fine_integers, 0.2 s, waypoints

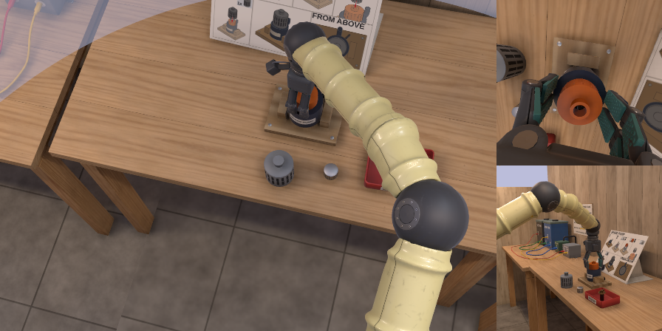R 786 244 108, 1 1 -100, 99 13 1, 74. Camera 148 -124 1507, 28 26 -92, 52 -85 -8
78586,24420,10784,-20655,-23644,-166,7413

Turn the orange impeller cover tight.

78587,24415,10766,-20665,-23633,-169,7734
